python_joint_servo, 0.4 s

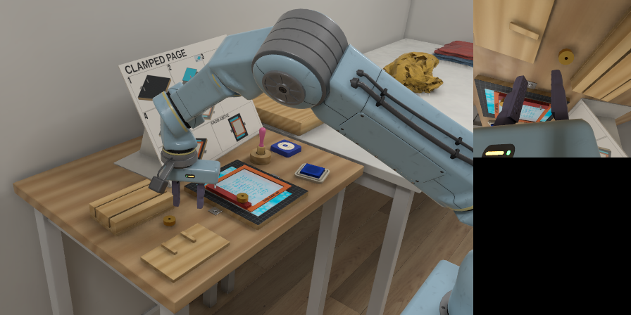R joints -36 54 -40 86 23 64 21, 631 130 865, 0 0 -100, 82 58 0, 36. Torso joints 495. Camera 44 682 1383, 56 -69 -46, -76 -65 5
arm.servo_j([-0.631, 0.943, -0.700, 1.506, 0.394, 1.116, 0.374])
arm.gripper.move(0.036)
torso.move(0.495)

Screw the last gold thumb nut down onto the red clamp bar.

arm.servo_j([-0.525, 0.925, -0.463, 1.422, 0.196, 1.055, -0.229])
torso.move(0.494)
